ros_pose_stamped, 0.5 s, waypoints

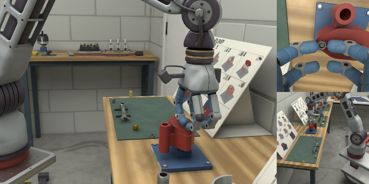R 388 -573 96, 0 0 -100, 73 69 0, 12, tips 18 -14 131, 18 14 131, -18 14 131, -18 -13 130. Camera -215 -723 343, 87 42 -26, 44 -90 2
pose: {position: {x: 0.3881, y: -0.5726, z: 0.0960}, orientation: {x: 0.397, y: 0.918, z: -0.001, w: 0.002}}
gripper: {position: 0.0119}
thumb: {thumb_x: 0.0181, thumb_y: -0.0135, thumb_z: 0.1310}
index: {index_x: 0.0184, index_y: 0.0144, index_z: 0.1311}
middle: {middle_x: -0.0184, middle_y: 0.0135, middle_z: 0.1308}
ring: {ring_x: -0.0184, ring_y: -0.0133, ring_z: 0.1305}

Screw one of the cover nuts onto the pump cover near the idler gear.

pose: {position: {x: 0.3910, y: -0.5699, z: 0.0959}, orientation: {x: 0.287, y: 0.958, z: 0.000, w: 0.001}}
gripper: {position: 0.0072}
thumb: {thumb_x: 0.0181, thumb_y: -0.0118, thumb_z: 0.1300}
index: {index_x: 0.0184, index_y: 0.0093, index_z: 0.1300}
middle: {middle_x: -0.0184, middle_y: 0.0052, middle_z: 0.1308}
ring: {ring_x: -0.0184, ring_y: -0.0049, ring_z: 0.1305}
